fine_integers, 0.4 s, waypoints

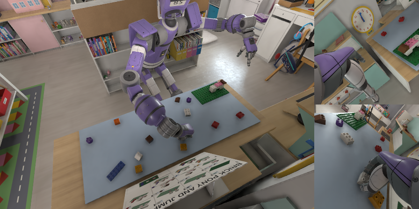R 575 -345 27, 1 0 -100, 26 97 0, 26, tips 15 24 124, 24 65 126, 6 65 125, -10 40 64. L 500 311 162, 0 0 -100, -90 43 0, 71, tips 15 12 123, 15 -104 124, 6 -44 74, -10 -41 66. Base. Camera 789 -665 753, -51 38 -77, 65 76 -5
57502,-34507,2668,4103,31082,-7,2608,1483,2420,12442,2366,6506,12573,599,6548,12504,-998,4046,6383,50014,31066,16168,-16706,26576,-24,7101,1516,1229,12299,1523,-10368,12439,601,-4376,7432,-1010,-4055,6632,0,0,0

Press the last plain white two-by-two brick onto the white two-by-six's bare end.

57417,-34453,3669,4249,31144,52,1108,1789,5614,11273,2166,4707,11973,599,5148,11904,-998,4046,6083,50029,31067,16193,-16810,26594,48,7120,1503,1201,12308,1511,-10569,12416,603,-4376,7422,-1008,-4056,6623,-4,3,-1
